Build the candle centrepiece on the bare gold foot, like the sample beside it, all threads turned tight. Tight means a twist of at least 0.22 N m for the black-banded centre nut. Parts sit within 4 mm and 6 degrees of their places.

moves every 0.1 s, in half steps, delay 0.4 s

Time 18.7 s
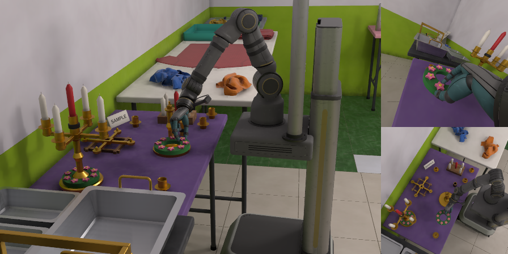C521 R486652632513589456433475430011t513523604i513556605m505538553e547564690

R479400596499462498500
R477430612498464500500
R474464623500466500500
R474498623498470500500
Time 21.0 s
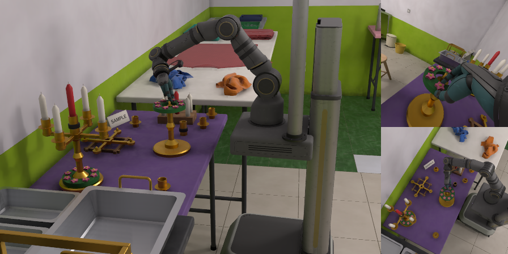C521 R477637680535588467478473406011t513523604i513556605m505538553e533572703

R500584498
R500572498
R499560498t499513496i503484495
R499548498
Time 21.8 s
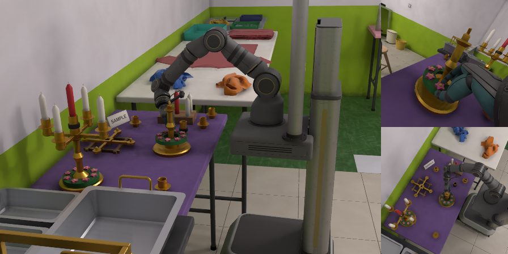C521 R477668679535588467478473406011t513523604i513556605m505538553e521584706

hold
R501500502
R500504502
R500510502
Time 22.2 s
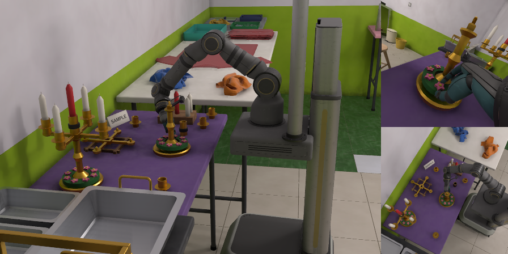C521 R477672679534588467478473406011t512523604i514556605m505538553e519587706

R500512500
R500512500
hold
R502498500t501512497i501484495
hold
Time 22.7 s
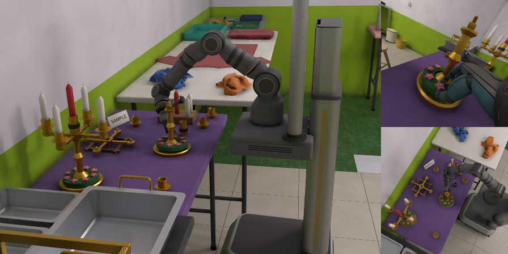C521 R476673679534588467478473406011t512523604i514556605m505538553e519587706

hold
hold
hold
hold
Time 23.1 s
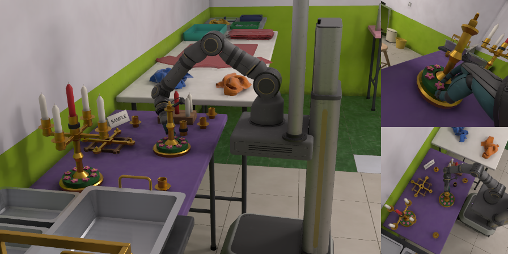C521 R476674679534588467478473406011t513524604i514557605m505538553e519588707

Rt500507498i501492498
Rt500501500i500501500
Rt500499500
Rt500498500i500502500
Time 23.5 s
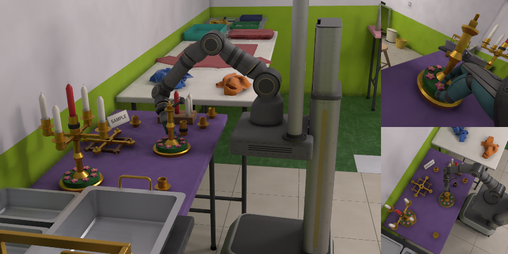C521 R477674679534588467478473406011t513524604i513556605m505538553e519587707

Rt500497500i500502500
Ri500502500
Ri500502500
Ri500503500
R499488504
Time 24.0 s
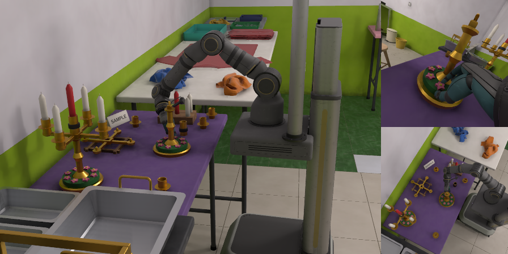C521 R477674679534588467478473406013t513522604i513558605m505538553e519587707

R502466509
R504440524t500499500m500500501
R508418541i500499500m500499505
R487422544504510501500t500493500i500505500m500498506
R451444533512528503500t500487500i500511500m500499506
R412474513520546503500t500487500i500512500m500500505
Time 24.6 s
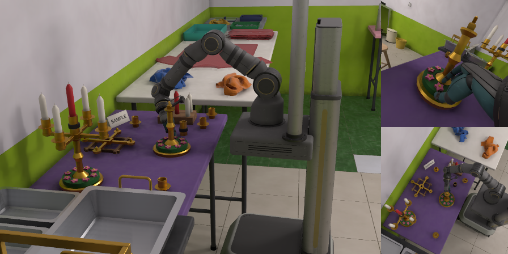C521 R477671680534588467478473406016t512520604i513560605m505538553e520586707

R389496499526558504500
R378506493528564505500
R374510492527566507500i500501500m500500501
R372512491527566507500m500500501
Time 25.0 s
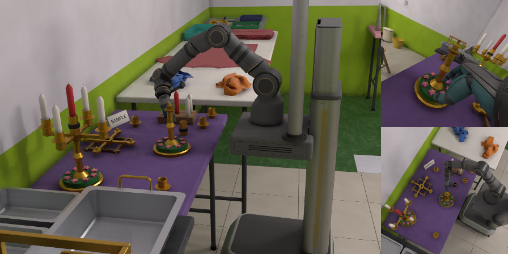C521 R474658686531589467472476407023t512515604i513565605m505536558e525580707

R373512489529566507500
R371512489529566507500e469528441
R371512489529566507500
R375514490529566507500
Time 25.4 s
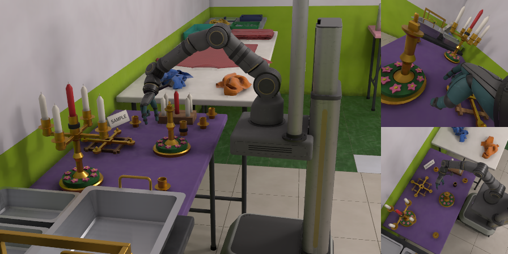C521 R452658686518595473439489421036t512506604i513573605m505536562e524580703

R385516490527562507500
R410522490523548508500
R445532491513528505500
R472532495
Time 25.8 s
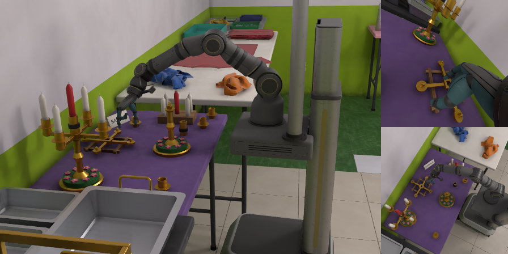C521 R428661685506599486412499452036t512506604i513573605m505536562e518586694

hold
R498508501501500502500
hold
hold
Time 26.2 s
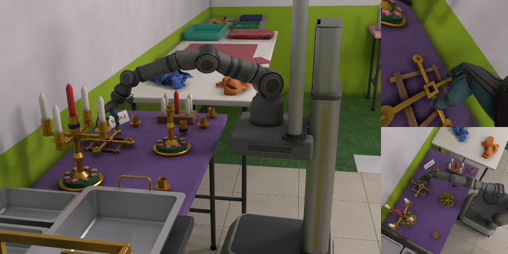C521 R411665683501600499402501481036t512506604i513573605m505536562e511599684

hold
hold
hold
R502516499
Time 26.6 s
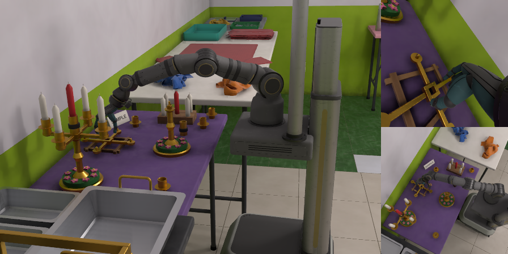C521 R409668683500600500402500482036t512506604i513573605m505536562e510601683

R505536497
R504548499
R502544500
R500528502
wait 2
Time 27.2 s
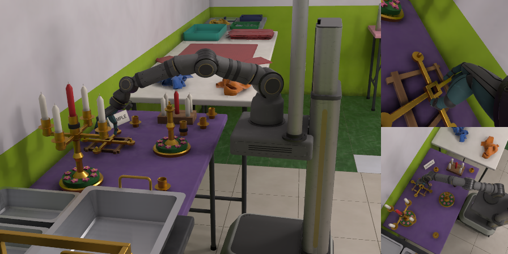C521 R410670683500600500402500482036t512506604i513573605m505536562e510602683

Rt500504500i500497500
Rt500510500i500491500
Rt500513500i500487500
Rt500512500i500488500
